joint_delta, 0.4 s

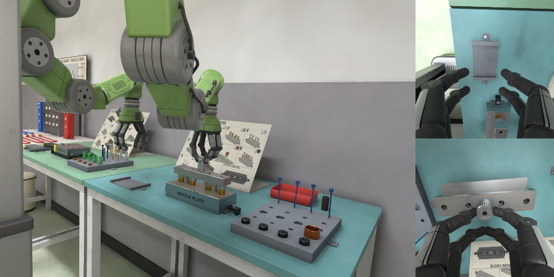R joints -27 14 31 67 121 147 60, 513 22 122, 0 0 -100, 5 100 0, 21, tips 18 -18 146, 18 19 146, -18 5 141, -18 -5 141. L joints 21 -24 72 64 123 144 -78, 433 335 128, 0 0 -100, 100 0 0, 54, tips 18 35 147, 18 -35 147, -18 -35 147, -18 35 146. Torso joints 837. Base. Camera -198 -546 299, 78 62 -12, 63 -78 6

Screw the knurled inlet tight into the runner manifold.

R509506444573453555878485t500529484i500459476m500476485r500525484 L500500500500500500500501t500500500i500500500m500500500r500500500
